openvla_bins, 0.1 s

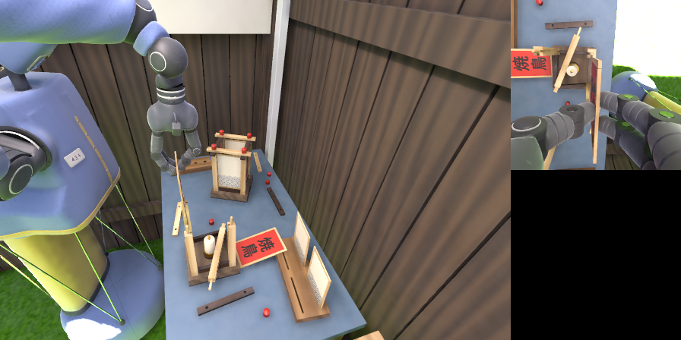R -206 -15 671, -11 81 58, -95 8 -29, 0, tips 0 -11 176, 15 11 178, -15 11 178. Base. Camera 1626, 5 -80 -60

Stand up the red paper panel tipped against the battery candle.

128 129 129 128 128 128 0 128 128 128 128 128 128 128 128 128 128 128 128
